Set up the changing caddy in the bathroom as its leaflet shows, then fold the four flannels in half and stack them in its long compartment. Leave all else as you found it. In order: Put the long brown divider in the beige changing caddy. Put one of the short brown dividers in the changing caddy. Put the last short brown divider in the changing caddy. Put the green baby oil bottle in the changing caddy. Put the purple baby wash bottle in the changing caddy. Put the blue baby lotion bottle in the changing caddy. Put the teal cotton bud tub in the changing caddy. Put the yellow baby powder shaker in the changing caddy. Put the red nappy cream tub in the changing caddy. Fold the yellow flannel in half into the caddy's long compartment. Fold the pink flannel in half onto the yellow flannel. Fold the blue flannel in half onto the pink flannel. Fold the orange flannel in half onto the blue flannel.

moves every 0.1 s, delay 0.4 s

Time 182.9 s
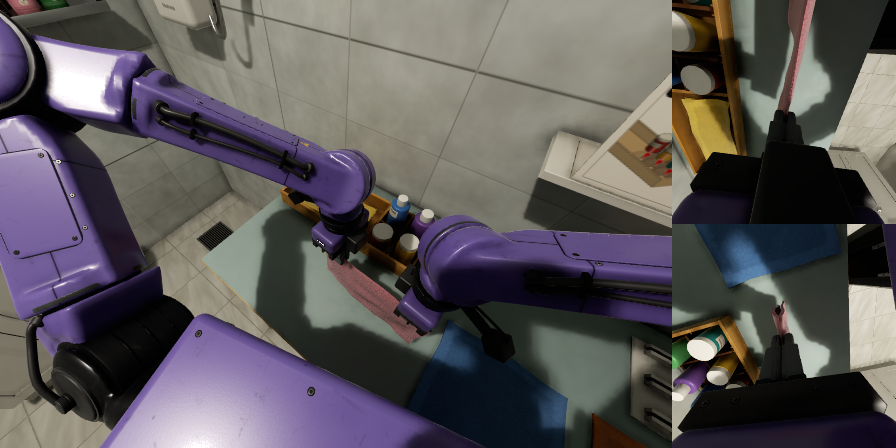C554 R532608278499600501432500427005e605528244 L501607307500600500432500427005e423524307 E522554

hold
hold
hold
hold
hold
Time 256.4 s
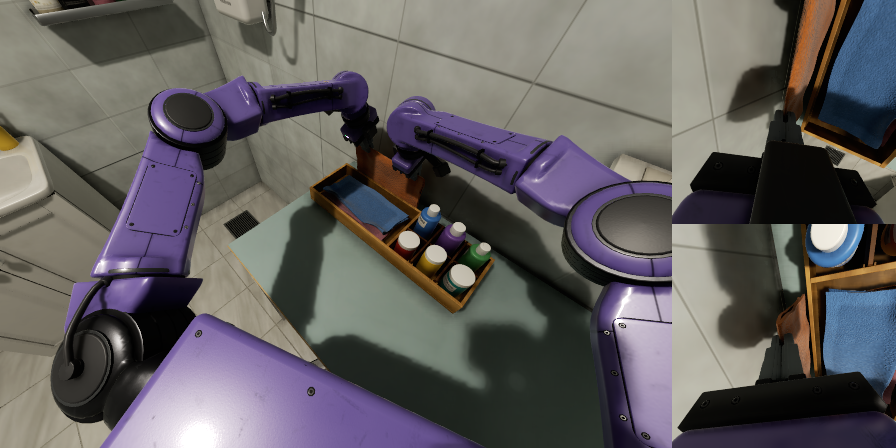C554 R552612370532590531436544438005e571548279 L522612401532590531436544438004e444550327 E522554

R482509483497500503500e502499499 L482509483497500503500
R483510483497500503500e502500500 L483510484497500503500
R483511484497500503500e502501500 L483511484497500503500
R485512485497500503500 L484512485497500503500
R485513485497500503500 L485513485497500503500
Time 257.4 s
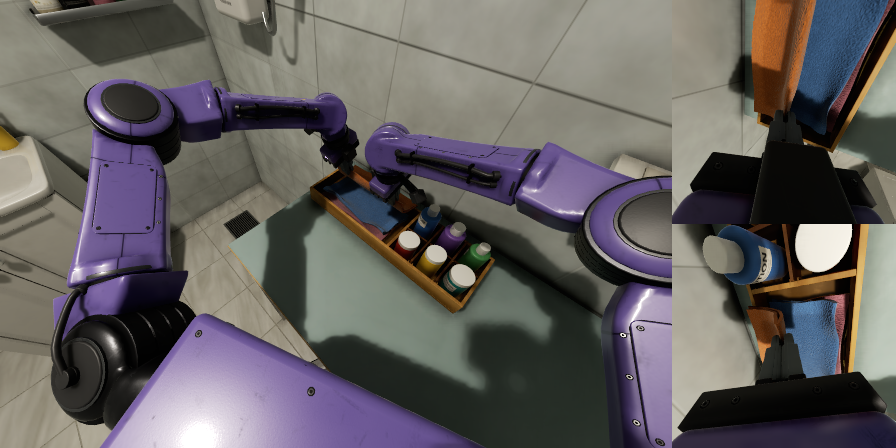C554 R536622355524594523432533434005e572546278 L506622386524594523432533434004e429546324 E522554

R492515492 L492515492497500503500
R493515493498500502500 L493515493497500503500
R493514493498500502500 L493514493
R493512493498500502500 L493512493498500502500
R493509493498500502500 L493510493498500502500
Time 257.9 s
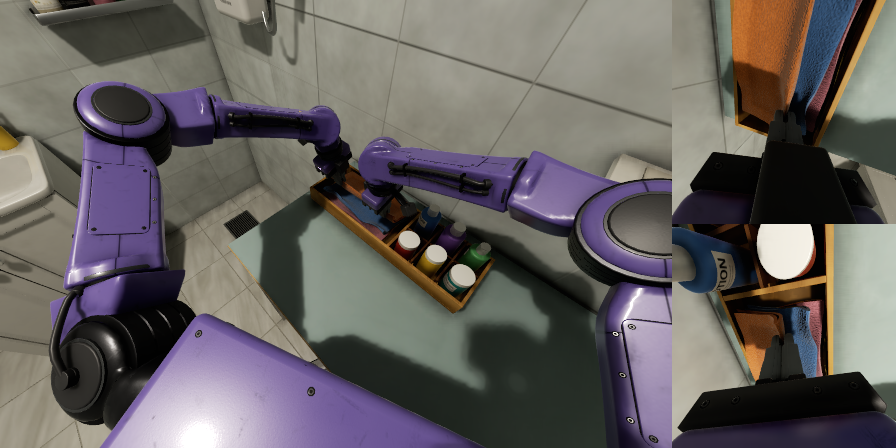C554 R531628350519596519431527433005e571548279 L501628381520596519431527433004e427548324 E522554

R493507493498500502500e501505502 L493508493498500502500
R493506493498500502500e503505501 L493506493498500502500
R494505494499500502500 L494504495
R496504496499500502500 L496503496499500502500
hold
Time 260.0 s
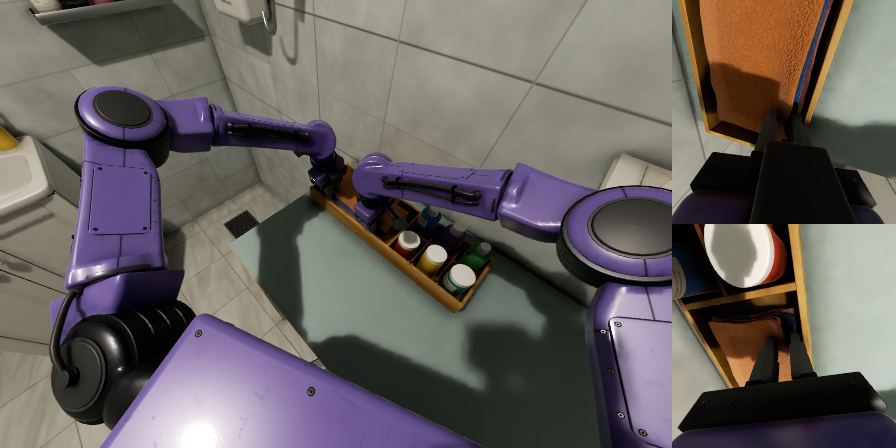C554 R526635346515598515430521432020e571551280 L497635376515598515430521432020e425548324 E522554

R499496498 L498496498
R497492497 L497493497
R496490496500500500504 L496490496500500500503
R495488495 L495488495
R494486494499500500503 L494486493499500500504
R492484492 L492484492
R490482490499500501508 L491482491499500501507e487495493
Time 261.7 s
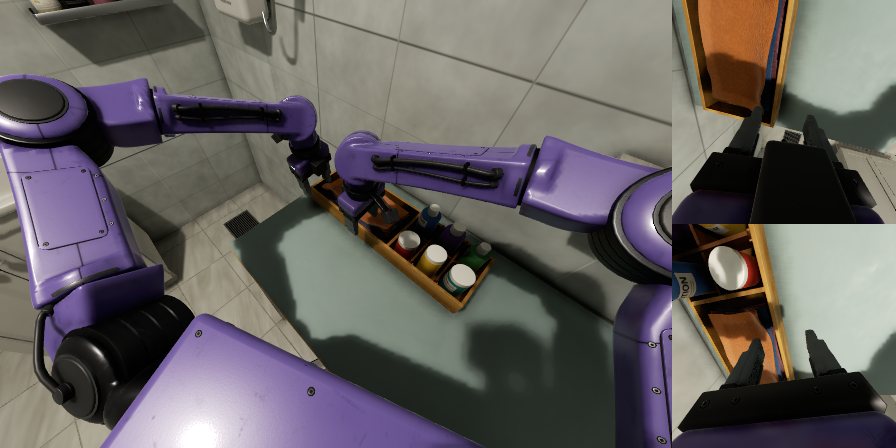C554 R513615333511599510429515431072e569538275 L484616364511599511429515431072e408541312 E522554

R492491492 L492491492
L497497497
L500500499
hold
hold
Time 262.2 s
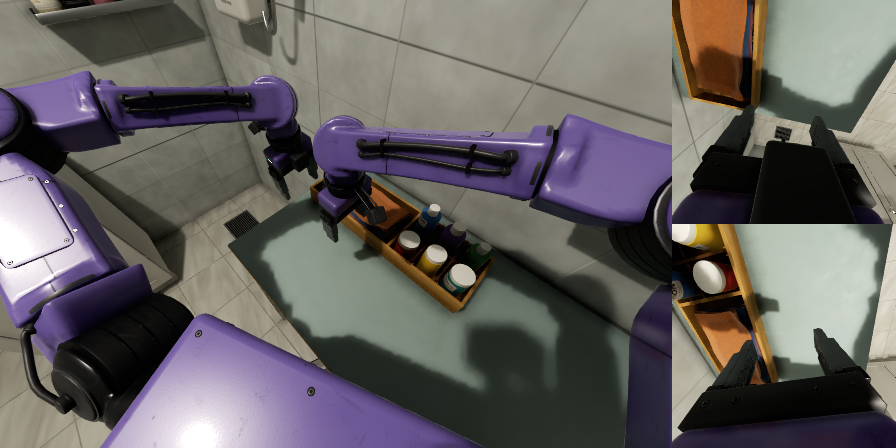C554 R504606324507600507429510431080e567533273 L475606355507600507429510431080e401539306 E522554

R505503503499500500490 L504503505500500500489
R512507508499500501469 L508507511500500500468
R520512514 L514512519
R526515518499500501479 L519515525499500501480
R529517519499500501500 L521517528e531503522
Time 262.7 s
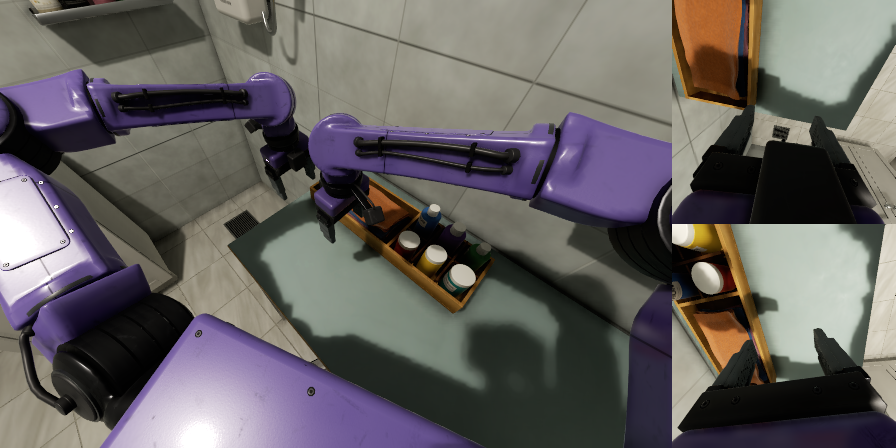C554 R504606324507600507429509431079e567533273 L474606355506600506429509430080e402539306 E522554

R529517519499500501483 L521517528499500501483e531506522
R527517519 L520517527
R526517518499500501490e514517505 L520517525500500501489
R524517517499500501500e512518505 L519517523499500501500
R522518516499501502500e510517505 L518517521499500501500
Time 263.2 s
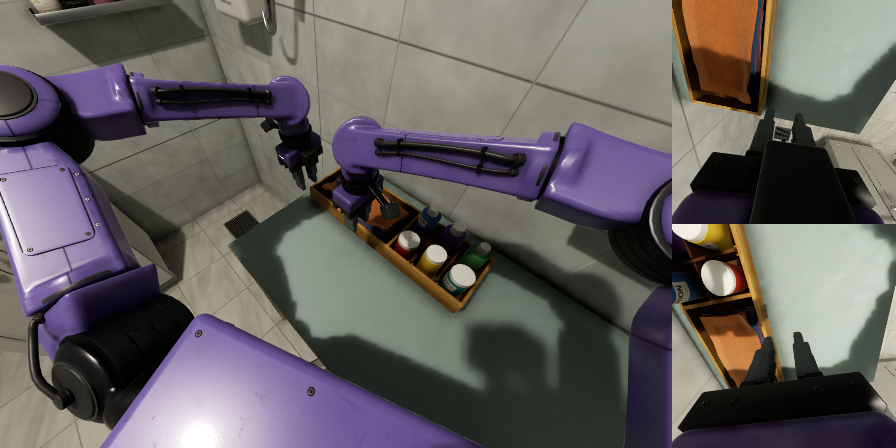C554 R514612331505600505429507430014e573539274 L481612364505600504428506431015e414539315 E522554

R518519515499500502500e507517505 L516518518499500501500
R515519513498500502500e505518506 L514519515499500502500
R512518511 L511518512499500502500
R510517510499500501500 L509517510499500502500
R506516506499500501500 L506516506
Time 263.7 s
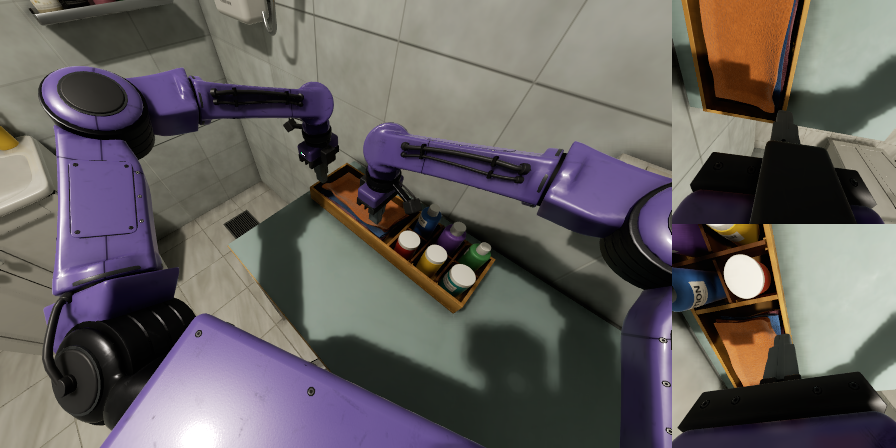C554 R525620339503600503428504431000e578547277 L490620376503600502428503430000e428543322 E522554

R503514502 L503515502
R500512500 L500513500500500500500
R499511498 L499511498
R498510498 L498509498
R498509498 L498508498
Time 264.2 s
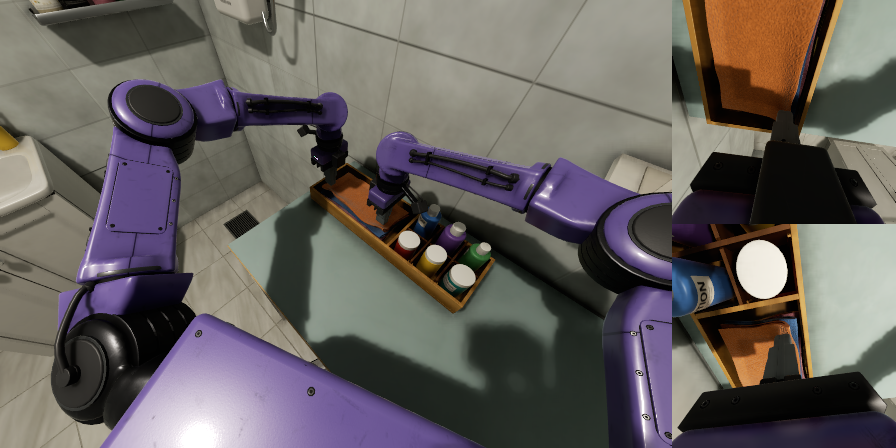C554 R530629344500600500428500430000e579553279 L495628380500600500428500430000e436548326 E522554

R498507498 L498508498
R498507498 L498507498
R498506498 L499506498
R498506498 L499506499
R499505499 L499505499
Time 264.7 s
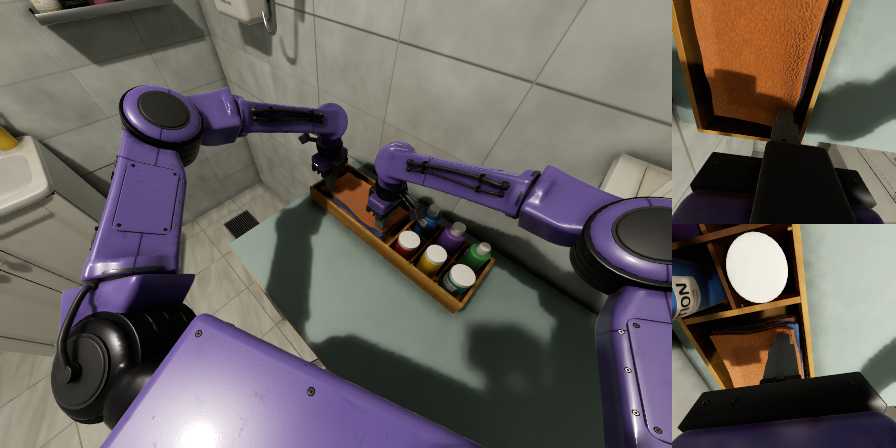C554 R530633343501600500428500430000e578555280 L494633380500600500428500430000e436550326 E522554

R499504499 L499504499
L499502499
hold
hold
hold
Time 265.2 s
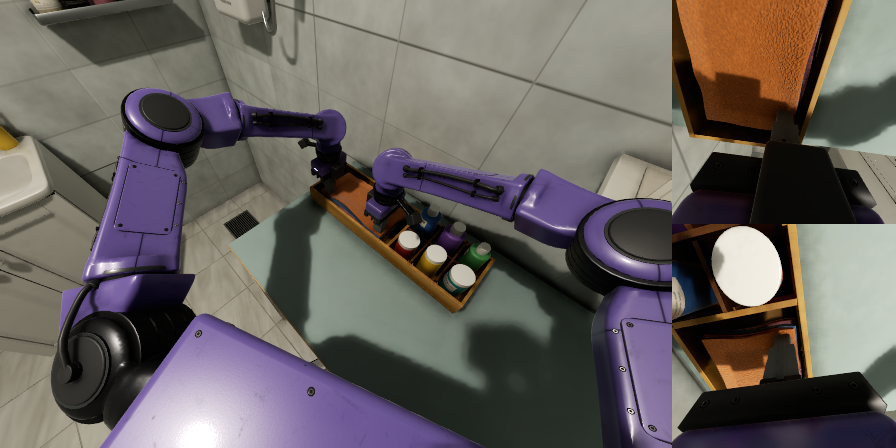C554 R529636343501600500428500430000e578555280 L494636379500600500428500430000e436550327 E522554

R500497500 L500496500
R500493500 L500493499
R499487499e503497498 L499488499
R499483499e504495497 L499484499
R500481497e504491496 L498480499
R500479495500500501510 L498479497500500500510
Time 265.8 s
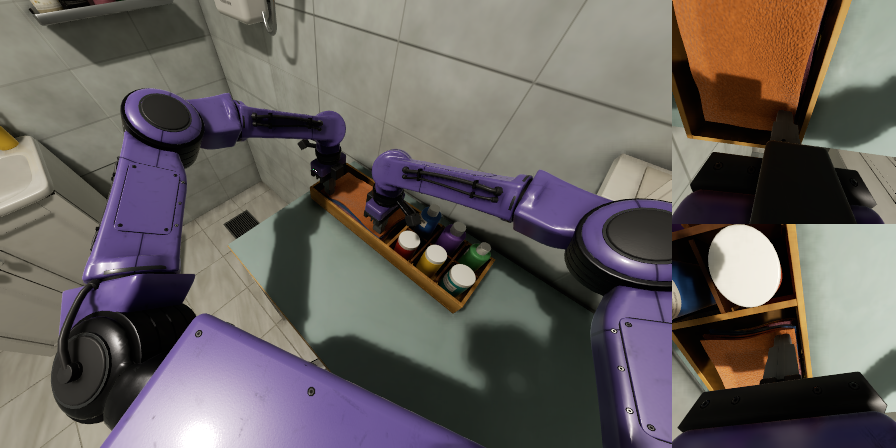C554 R529636343501600500428500430000e578555280 L493636379500600500428500430000e435550326 E522554

R500479489 L495479494
R499478484500500500508 L493480491500500500519e486491493
R499478478 L490480487
R500478474500500500511 L488480485500500500510
R501479470 L487480484
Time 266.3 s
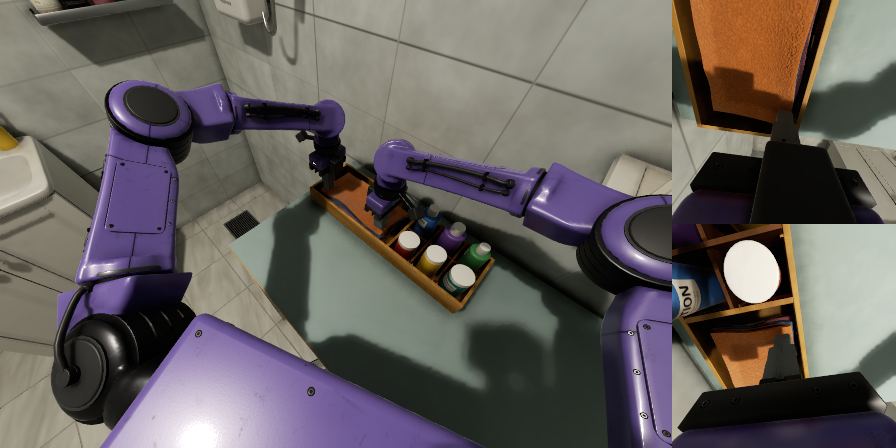C554 R528628341500600500428500430010e580551278 L493628378500600500428500430009e433546324 E522554

R502481467499500500509e517481483 L487482483499500500510
R505484464e519483481 L486485482
R507487462499500500510e520484479 L486488482499500500509
R509490460e521485477 L485490482
R510492458499500500509e521487476 L485491482500500501509
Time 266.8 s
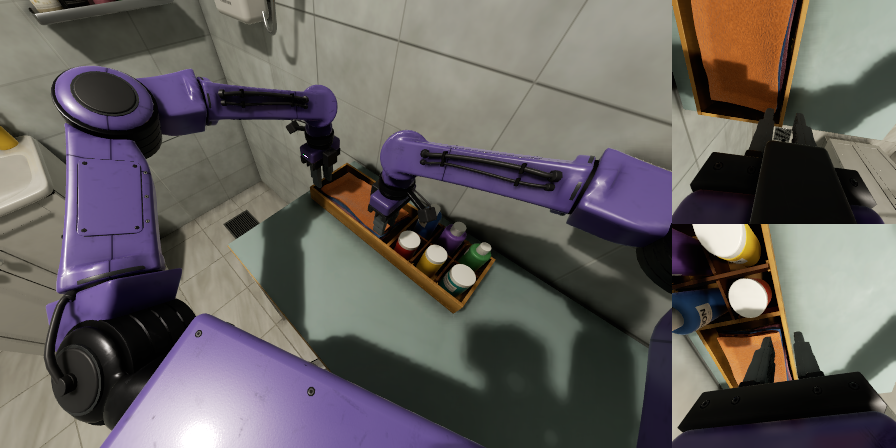C554 R529618330500600501428501430039e587541271 L488618372500600501428501430039e424540320 E522554

R511493457e521488475 L485492481
R511494456499500500509e521489473 L485492480500500500509
R511494456e520491473 L484492480
R511494456500500500509e520492471 L484492481499500500510
R511494456e519493470 L485492481
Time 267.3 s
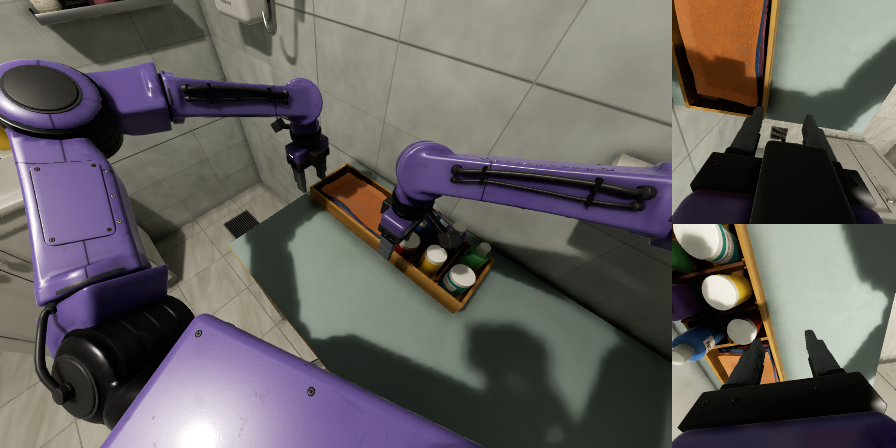C554 R532612312500600500428500430057e597534260 L481613364500600500428500430057e415538314 E522554

R512494457499500500505e518495470 L485493481500500501504
R510495464e514497475 L488494484
R507496473e510498481 L491496488
R504498485e505499489 L495498494
R502500494e502500496 L497500498499500500500
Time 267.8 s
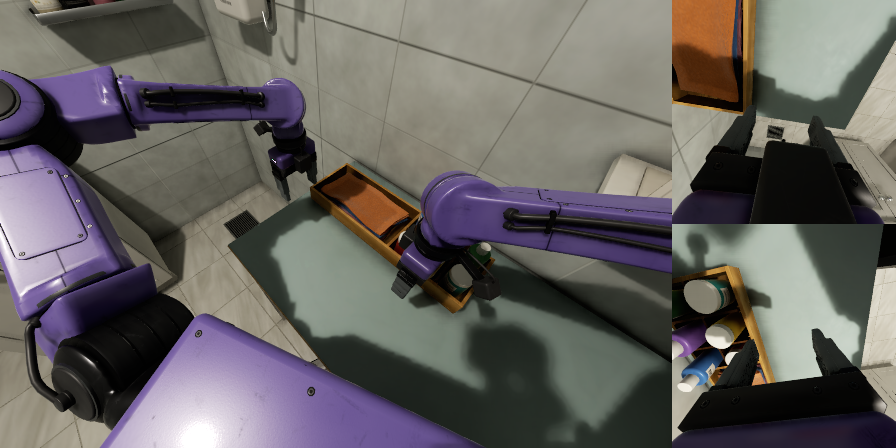C554 R537610291500600501428500430080e606530246 L474610355501600500428500430080e404538308 E522554

L499500500
hold
hold
hold
hold
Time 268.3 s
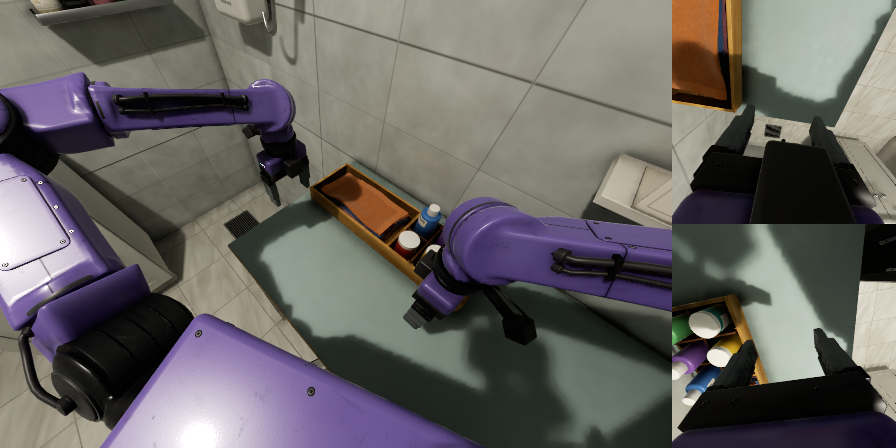C554 R540608282500600500428500430080e609530241 L470608350500600500428500430080e401539305 E522554

hold
hold
hold
hold
hold
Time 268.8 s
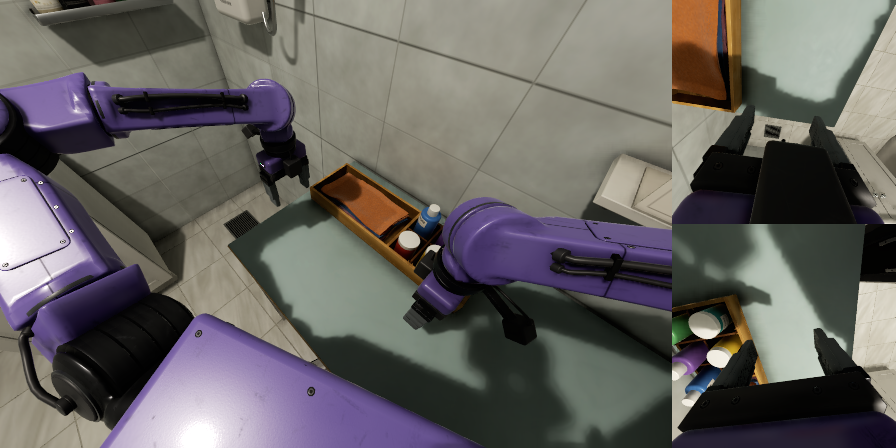C554 R540608282500600500428500430080e609530241 L470608350500600500428500430080e401539305 E522554

hold
hold
hold
hold
hold
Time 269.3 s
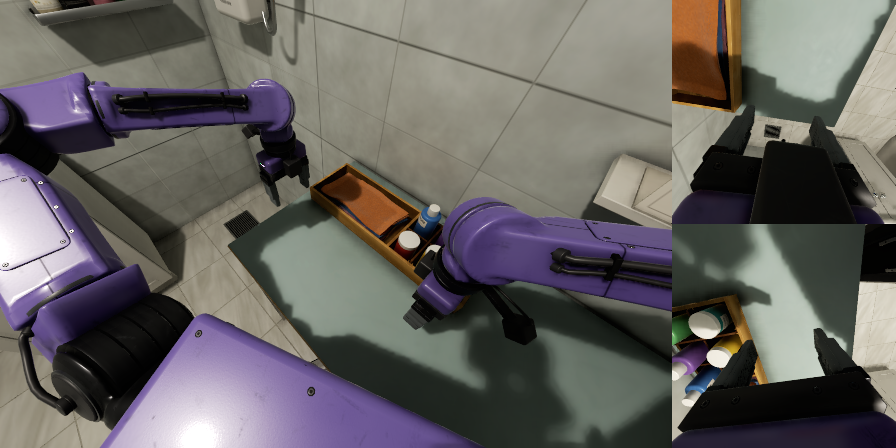C554 R540608282500600500428500430080e609530241 L470608350500600500428500430080e401539305 E522554

done
